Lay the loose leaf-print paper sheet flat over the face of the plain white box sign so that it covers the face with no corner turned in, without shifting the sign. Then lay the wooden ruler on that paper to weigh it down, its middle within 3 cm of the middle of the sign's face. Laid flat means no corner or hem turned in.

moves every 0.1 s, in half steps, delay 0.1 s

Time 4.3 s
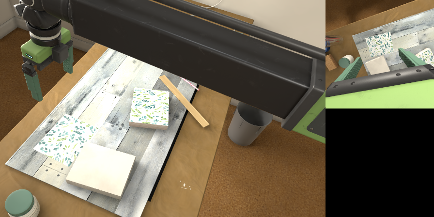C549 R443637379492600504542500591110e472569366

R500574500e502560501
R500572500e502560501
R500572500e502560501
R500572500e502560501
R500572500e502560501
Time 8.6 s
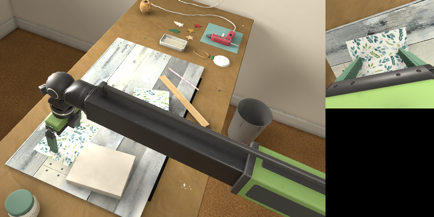C549 R442700378489599505541500591110e472633365

R499502502500500500490
R499502502500500500490
R499502502500500500490
R497502501500500500490
R497502501500500500490
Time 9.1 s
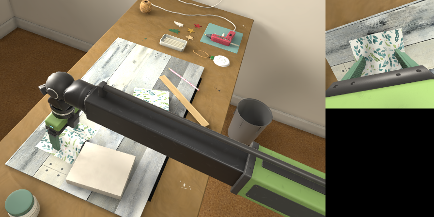C549 R442700378489599505541500591088e472633365

R497502501500500500490
hold
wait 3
R500500500
R500492500e503490499
R499480502e502478501
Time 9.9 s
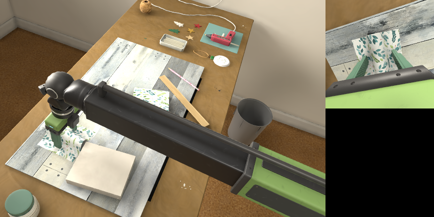C549 R442700378490599505541500591071e472633365

R499472502500500500503e502472501
R500476500
hold
R500496500500500500497
hold
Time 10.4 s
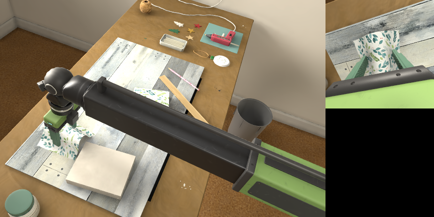C549 R442696378490599505541500591074e472629365

hold
hold
hold
R500500500500500500490
hold
R500500500500500500497
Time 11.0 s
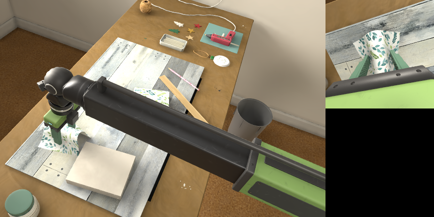C549 R442696378490599505541500591061e472629365

hold
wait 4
R500496500500500500503
R500484500e502484501
R500466500500500500497e502466501
R500446500e503452499
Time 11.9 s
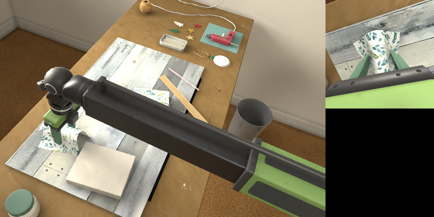C549 R442695378490599505541500591061e472629365

R500434500e506442499
R500430500e506440499
R500434500e503440499
R500448500e499448502
R500466500
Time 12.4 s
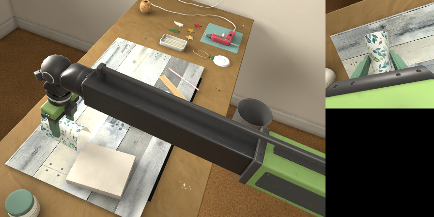C549 R442684378489599505541500591058e472618365

hold
hold
R500500500
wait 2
R509500497500510500500
R520500492498520499500
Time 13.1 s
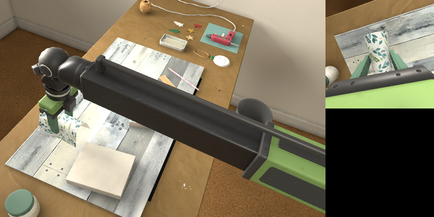C549 R442680378490599505541500591058e472614365

R532500485498532499500
R540502479497540498500
R547502476498546496500
R549502472498550496500
R549500472498550496500
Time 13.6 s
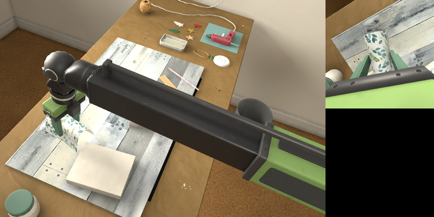C549 R448680375492599505559501581058e477614362

R548500471498550496500
R547500469497550498500
R548500467497550498500
R546500466497550498500
R546500466495548497500
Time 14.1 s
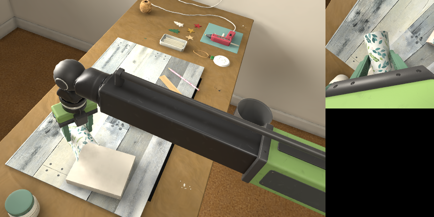C549 R457680369495600506583501556058e484614356

R543500464495548497500
R543500464495550497500
R542500461496550499500
R542500461496550499500
R541500463496550499500
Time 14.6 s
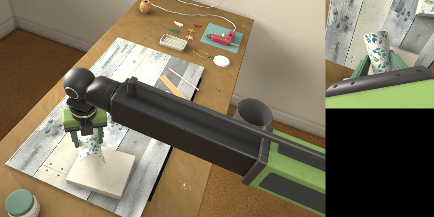C549 R466681362499600504597500524058e490614350

R540500461496550499500
R537500462496548499500
R535500461496548499500
R532500466496542499500
R526500472496536499511
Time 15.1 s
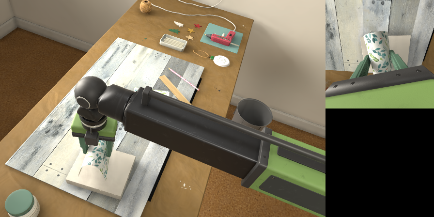C549 R474681354499600502599501490058e498614344

R517500482497524501500
hold
hold
hold
hold
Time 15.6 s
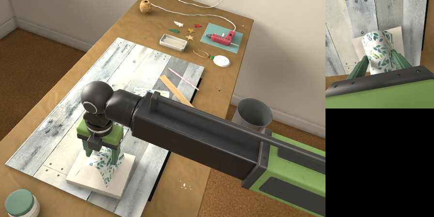C549 R477681350499600500596501473069e501614341

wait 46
R500504500
R500518500e498518499
R500536500e498536499
R500548500e498548499
R500550500e498550499
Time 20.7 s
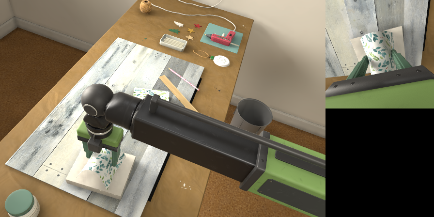C549 R477684350499600500596501473069e501616341

R500538500e498538499
hold
hold
hold
hold
R500500500500500500540
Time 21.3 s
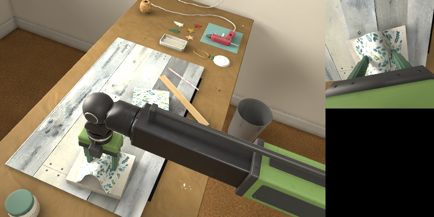C549 R477690350499600500596501473069e501623341

R500500500500500500540
R500500500500500500535
hold
hold
hold
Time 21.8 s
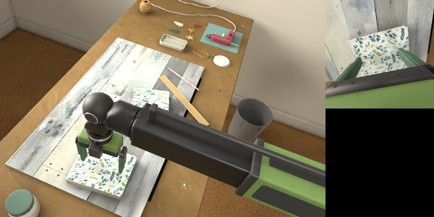C549 R477690350499600500596501473110e501623341

hold
hold
R500504500
R500512500e497512501
R500522500e497522501
R500522500e497522501
R500516500
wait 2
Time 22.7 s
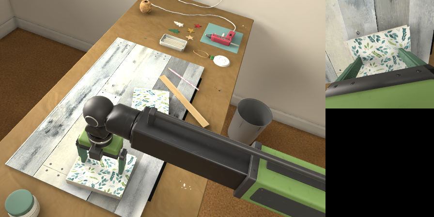C549 R477693350499600500596501473110e501626341

R497502501500500500500
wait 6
R494502501500498500500
R493502503
R491502503500496500500
R491502503
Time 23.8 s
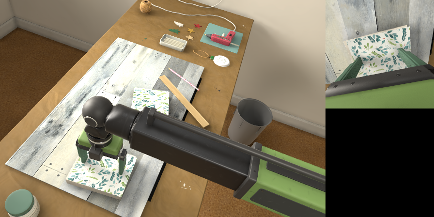C549 R477693350500600500597500474110e501626341

R491502503499496502500
hold
R493502503
hold
hold
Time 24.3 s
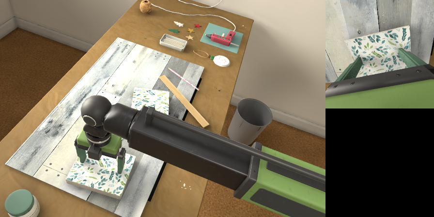C549 R477693351500600500597500476110e500626342

hold
R496496502
R496486502e500484500
R497472501e500472500
R500466500e500466500
R500472500e500474500
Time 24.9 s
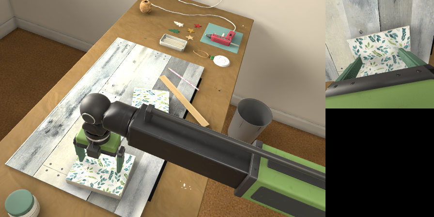C549 R476690351499600500597500476110e500623342

hold
hold
hold
hold
R517500521500494500489
R538500544500488500477
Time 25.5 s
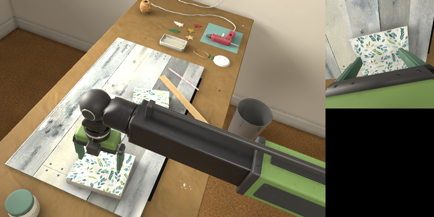C549 R476688351499600500597501476110e500621342

R563500575500480500500
R580500593501474498484
R588500606501468498500
R592500611501468498488
R594500612500468500500
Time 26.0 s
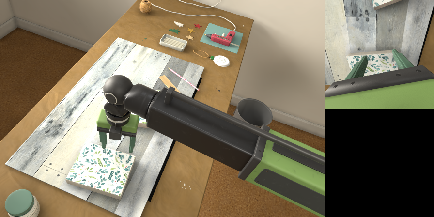C549 R489688367500600500600500492068e510621353

R596500613500468500489
R596500613501468498500
R596500613501468498500
R594500612501468498500
R594500612501468498500
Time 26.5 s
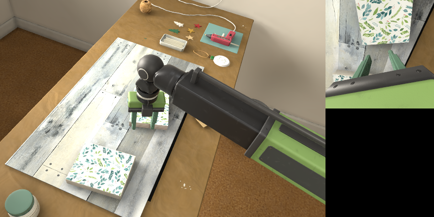C549 R510688391500600499599501516052e531621376

R594500612501468498500
R594500612501468498500
R596500613501466498500
R596500613501466498500
R596500613503468499500
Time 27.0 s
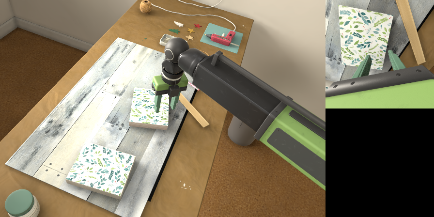C549 R528688411500600499593500536052e544621392

R592500611503468499500
R581500599502472501500
R566500582500476500500
R544500553
hold
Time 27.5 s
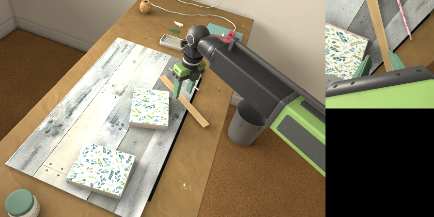C549 R544688431499600500584501554052e559621410

R510500511501498498500
hold
hold
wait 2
R498502499
R498510499e499512497
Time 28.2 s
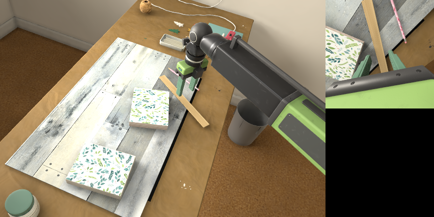C549 R546688433500600500583500556052e561621413

R500528500e499528497
R500546500e501544498
R500558500e501556498
R500560500e501560498
R500548500e501548498
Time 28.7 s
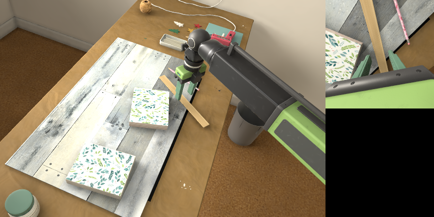C549 R546695433500600500583500556052e561627413

R500530500e501530498
hold
hold
hold
R500500500500500500470
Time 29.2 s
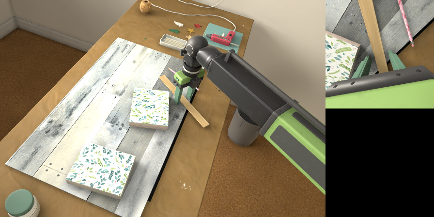C549 R546700433500600500583500556052e561633413

hold
hold
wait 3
R500496500500500500490
R500482500e501482498
R500464500e501464498
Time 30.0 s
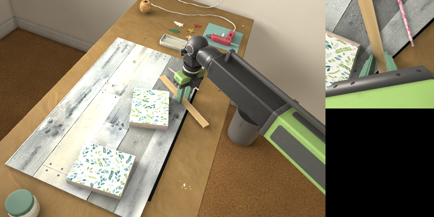C549 R546700433500600500583500556029e561633413

R500444500e501450498
R500434500e501442498
R500434500e501440498
R500442500e501442498
R500458500e501460498
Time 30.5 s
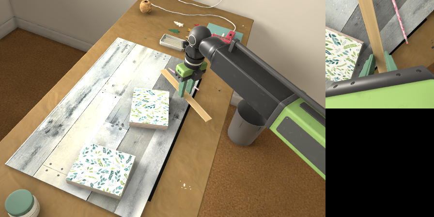C549 R546689433500600500583500556029e561624413

hold
hold
hold
R483500479500494500500
R465500455500488500500
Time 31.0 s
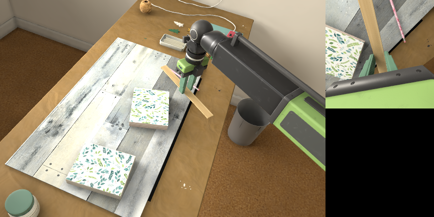C549 R546685433500600500583500556029e560618412

R440500424500482500500
R424500405500476500500
R413500392500474500500
R409500387500472500500
R408500385499472502500
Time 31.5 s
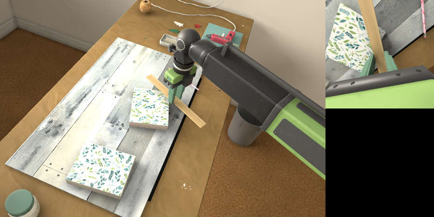C549 R533685417501600501574499567029e551618400

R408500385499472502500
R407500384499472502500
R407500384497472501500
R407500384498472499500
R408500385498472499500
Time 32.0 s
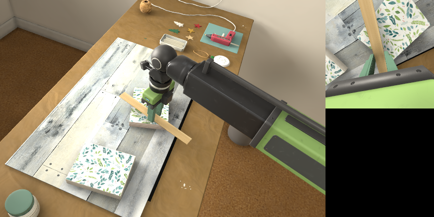C549 R514685394500600501560499580029e535618380

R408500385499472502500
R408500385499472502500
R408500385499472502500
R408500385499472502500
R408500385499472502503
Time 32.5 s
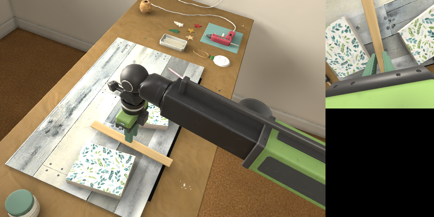C549 R495685371501600501543499590019e519618361

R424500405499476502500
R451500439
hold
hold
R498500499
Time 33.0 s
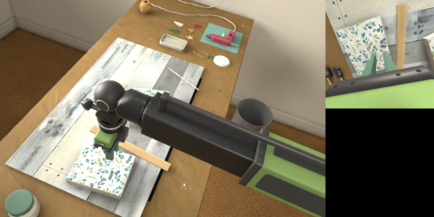C549 R484685357500600500532500595022e507618347

R502500501500500500507
R509500515500504500500
R520500535500508500508
R533500560500514500500
R544500579500516500507
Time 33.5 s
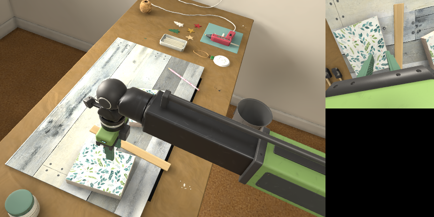C549 R485685360500600500534500594037e508618348

R545500580500518500500
R542500575500516500500
R528500552500512500500
hold
hold
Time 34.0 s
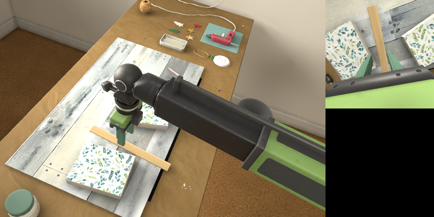C549 R493685373500600500544500590044e515618361

hold
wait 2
R500508500e500508500
R500522500e500522500
R500542500e500540500
R500558500e500552500
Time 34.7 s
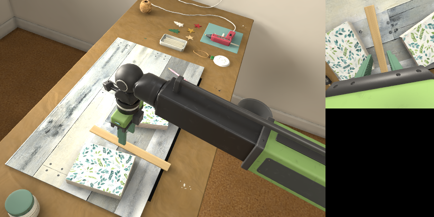C549 R494687374500600500544500590044e515619362

R500566500e500560500
R500564500e500560500
R500554500e500554500
hold
R500516500
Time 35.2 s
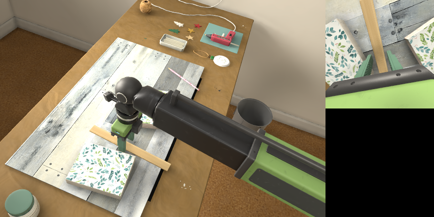C549 R494699374500600500544500590044e516631362

hold
hold
hold
R500500500500500500478
hold
hold
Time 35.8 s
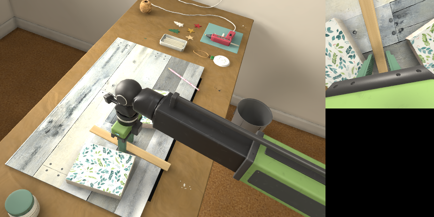C549 R494700374500600500544500590031e515633362

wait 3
R500496500500500500490
R500482500e500482500
R500464500e500464500
R500444500e500450500
R500434500e500442500
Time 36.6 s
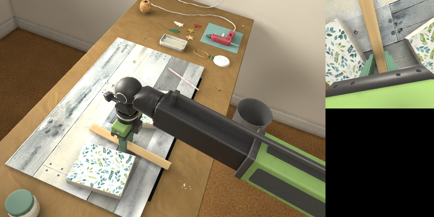C549 R494697374500600500544500590029e516631362

R500434500e500440500
R500442500e500442500
R500460500e500460500
hold
hold
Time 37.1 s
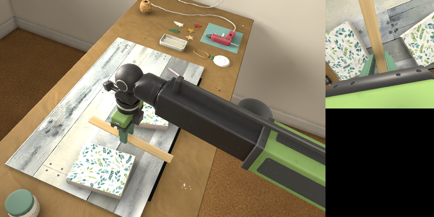C549 R494686374500600500544500590029e516619362

hold
R487500484500496500500
R471498464500492500500
R450498438500486500500
R437498421500482500500
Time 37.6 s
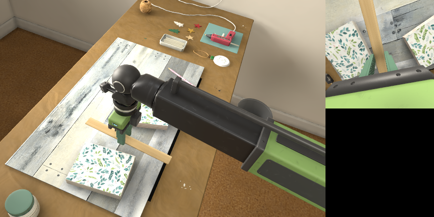C549 R491686371500600500542500591029e514619360

R428500410500478500500
R426500408500478500500
R432500417499480502500
R445500430499484502500
R463500454499488502500
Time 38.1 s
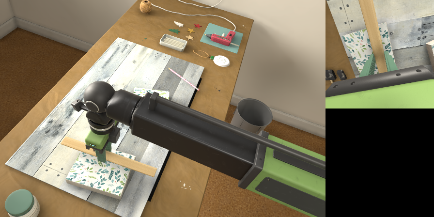C549 R477685354500600501529499596029e501618346

R482500476
hold
hold
hold
R500502500
R500510500e499512502
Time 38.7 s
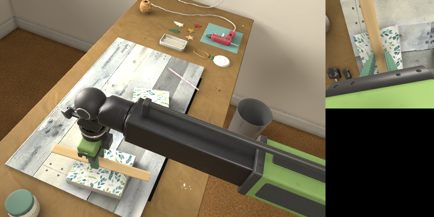C549 R474685350500600500525500597029e498618341

R500526500e499526502
R500540500e499540502
R500544500e499544502
R500534500e499534502
hold
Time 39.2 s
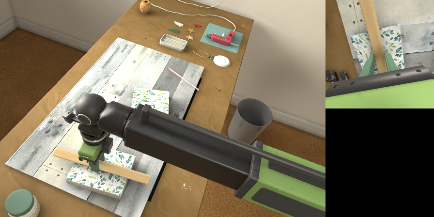C549 R474691350500600500525500597029e498623341

hold
hold
R500498500500500500540
R500498500500500500540
R500500500500500500539
